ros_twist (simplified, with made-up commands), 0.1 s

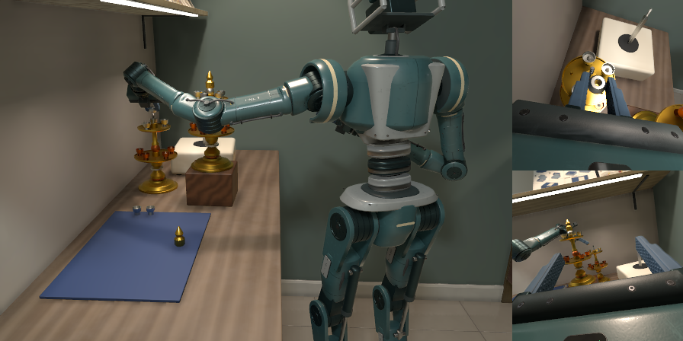R 305 75 306, 46 80 38, 87 -50 1, 110. L 486 646 317, 73 -27 -63, -35 -94 1, 26. Base. Camera -1060 800 577, 90 -32 -31, -33 -94 0

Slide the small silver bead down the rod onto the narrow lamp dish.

right_twist: {linear: {x: 0.000, y: 0.000, z: 0.000}, angular: {x: 0.00, y: 0.00, z: 0.00}}
right_gripper: {position: 0.110}
left_twist: {linear: {x: 0.073, y: -0.011, z: 0.030}, angular: {x: 0.00, y: -0.04, z: -0.13}}
left_gripper: {position: 0.017}
cmd_vel: {linear: {x: 0.000, y: 0.000}, angular: {z: 0.00}}
